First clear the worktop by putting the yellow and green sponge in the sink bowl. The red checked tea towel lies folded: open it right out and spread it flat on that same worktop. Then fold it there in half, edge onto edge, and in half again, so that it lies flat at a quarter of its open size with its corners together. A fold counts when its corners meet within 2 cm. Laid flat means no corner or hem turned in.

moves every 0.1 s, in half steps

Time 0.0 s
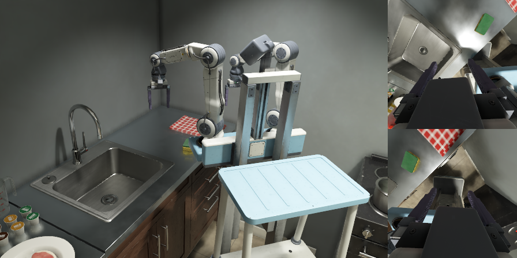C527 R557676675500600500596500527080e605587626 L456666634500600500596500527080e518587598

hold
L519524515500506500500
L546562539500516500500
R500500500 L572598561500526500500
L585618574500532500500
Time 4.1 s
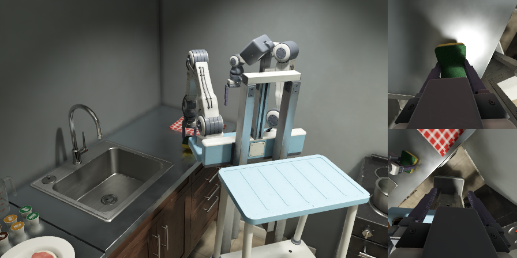C527 R557676675500600500596500527080e605587626 L495734668500600500597500476053e503604644

L421432438500478500500
L393466415500470500500
L376486404500466500500
L368496397499464501500
L365500395499464501500
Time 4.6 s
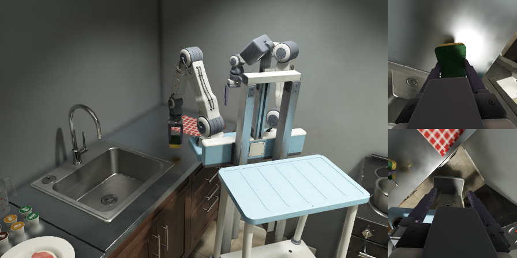C527 R557676675500600500596500527080e605587626 L476728653500600501600500494053e495598629

L364500393499464501500
L363500392499464501500
L363500392499464501500
L363502392499464501500
L363502392499464501500
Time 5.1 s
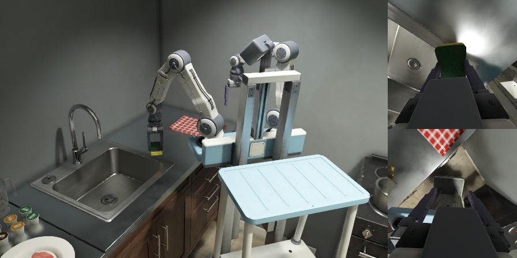C527 R557676675500600500596500527080e605587626 L447728631500600501598499521053e481600617

L365506395499464501500
L375520401499466501500
L388538411499470501500
L410566426499476501500
L431594442499484501500
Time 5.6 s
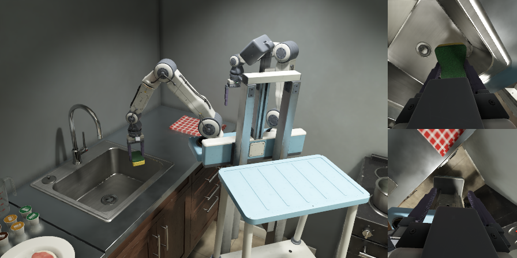C527 R557676675500600500596500527080e605587626 L426732614500600501592500540053e466608607

L454624458499490501500
L473646471
L484660479
L490666485
L494658486
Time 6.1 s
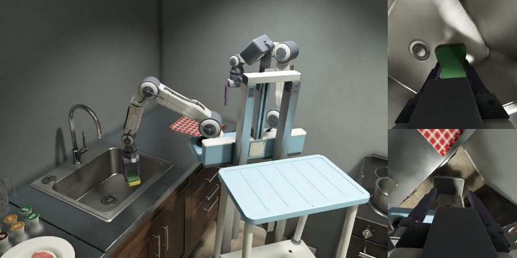C527 R557676675500600500596500527080e605587626 L419763608500600500590500544053e448629605

L494642489
L497616492
L499590496
L500558497
hold
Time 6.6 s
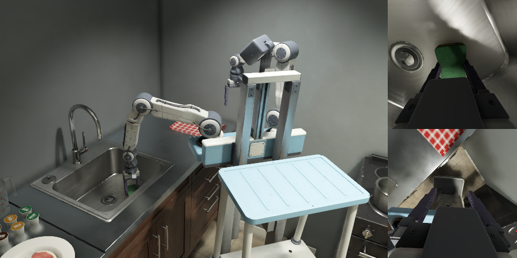C527 R557676675500600500596500527080e605587626 L419783606500600500590500544053e440648604

L500510500
hold
hold
L501500501500500500521
hold
hold
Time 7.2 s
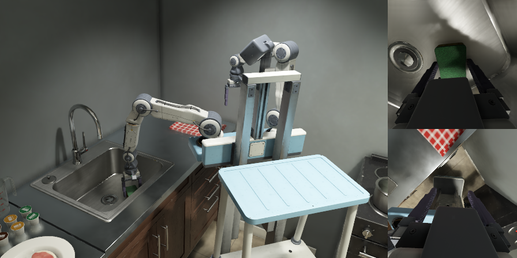C527 R557676675500600500596500527080e605587626 L419784606500600500590500544074e440650605

hold
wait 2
L499446499500498500500
L500392500500494500495
L500346503500488500500
L504330507500480500495
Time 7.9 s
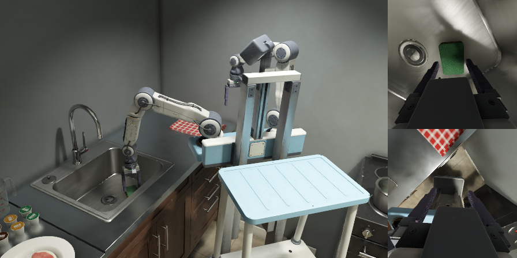C527 R557676675500600500596500527080e605587626 L419772607499600500589501546069e443639604

L506328511500476500500
L510328513501472499496
L520340520500472497500
L532356528500468497497
L552384544500466497500
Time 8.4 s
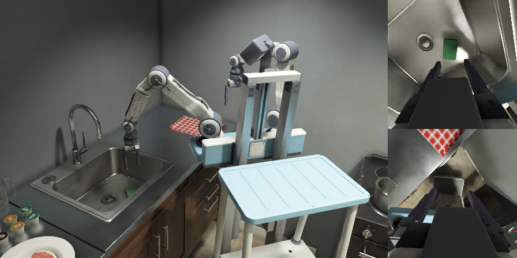C527 R557676675500600500596500527080e605587626 L421742609499600500580500559058e460613605

L573414560500464497500
L597446578500462497500
L616472590501460496496
L630490598501458496500
L637500603501456496500
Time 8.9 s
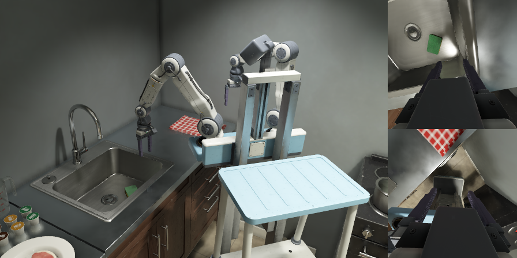C527 R557676675500600500596500527080e605587626 L437728622501600500563499578054e476602612

L639502604501456496500
L639504607501456496496
L640504605501456496500
L642504607501454496497
L640504608501454496500
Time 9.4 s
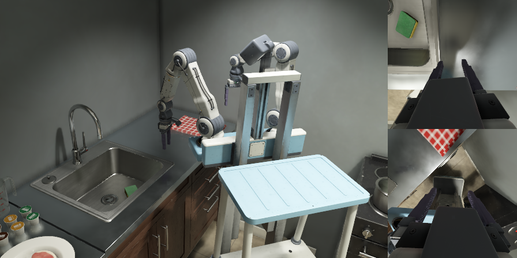C527 R557676675500600500596500527080e605587626 L467728645503600501535498594047e489598624

L640504608501454496500
L640504608500456494500
L642504607500456494496
L640504608500456494500
L642504610500456494500
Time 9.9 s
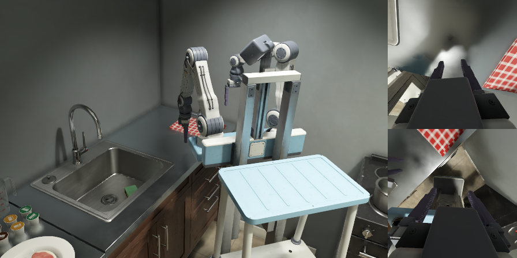C527 R557676675500600500596500527080e605587626 L491729664505600501508498600043e503599636

L642504610500456494500
L642504610500456494495
L642504610500456494500
L637508608499458496500
L626518600500468497500
